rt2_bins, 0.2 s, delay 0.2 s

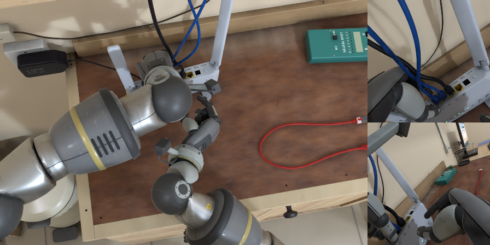R 653 -182 89, 91 14 -39, 15 -99 0, 8, tips 13 24 105, 13 54 106, 6 36 62, -8 34 55, -18 33 50. L 710 -137 101, 6 -6 -100, -99 -17 -5, 10, tips 13 -23 104, 13 -55 105, 5 -36 60, -8 -35 53, -19 -33 47. Camera 366 -114 916, 29 -5 -96, -17 -99 0

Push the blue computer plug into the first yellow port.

0 122 113 132 126 136 144 188 128 126 128 128 130 128 128 128 128 128 128 128 128 128 128 119 129 132 130 129 138 223 128 128 128 128 128 128 128 128 128 128 128 129 128 128 129
